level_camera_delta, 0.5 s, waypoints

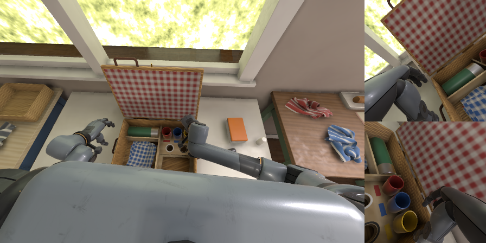R 37 682 306, 18 98 9, -44 0 90, 39, tips 17 9 124, 27 84 125, 6 44 74, -13 40 66. L -364 620 248, 1 99 10, -5 10 -99, 76, tips 17 -1 123, 28 -92 125, 6 -93 124, -17 -93 121. Base. Head 6 63. Camera 1600, 0 89 46, 100 0 0

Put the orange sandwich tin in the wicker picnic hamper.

R525451459499484500518t500488500i501512500m500500500r500500500 L500500500500500500501t500500500i500500500m500500500r500499500 B500500500
